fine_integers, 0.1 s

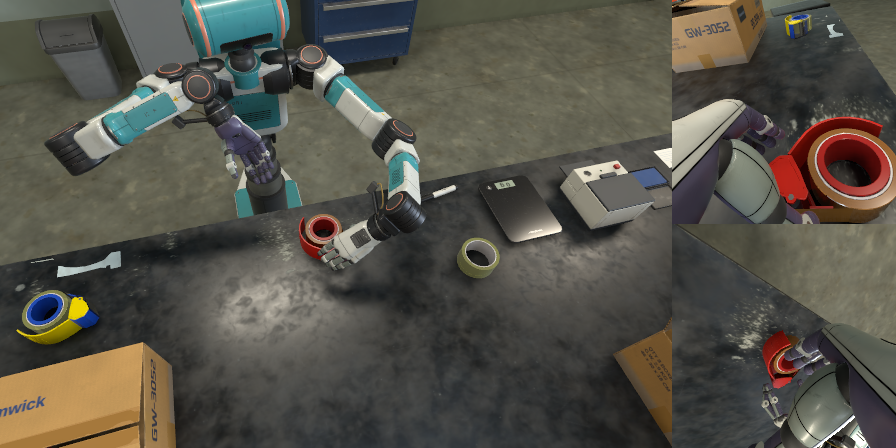R 456 -46 230, 92 11 -39, -39 47 -79, 93, tips 15 -8 122, 21 101 120, 4 103 123, -12 103 119, -28 100 99. L 597 139 74, -42 -16 -89, -39 92 1, 83, tips 15 1 122, 21 -98 121, 4 -98 123, -13 -96 120, -28 -95 102. Camera 1098 -21 946, -54 16 -83, 26 97 2
45590,-4630,22964,-10986,16908,-5971,9310,1504,-761,12199,2122,10150,11971,405,10259,12251,-1227,10291,11947,-2817,9980,9941,59713,13858,7409,5326,-26301,1089,8349,1501,89,12190,2066,-9755,12088,377,-9765,12296,-1307,-9561,11962,-2814,-9458,10206

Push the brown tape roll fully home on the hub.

45575,-4615,22975,-10984,16908,-5975,9310,1497,-722,12183,2128,10159,11949,410,10277,12248,-1234,10296,11944,-2870,10042,9955,58475,14330,10119,5332,-26294,1088,8201,1506,111,12191,2067,-9581,12181,377,-9631,12305,-1303,-9593,11958,-2797,-9443,10225
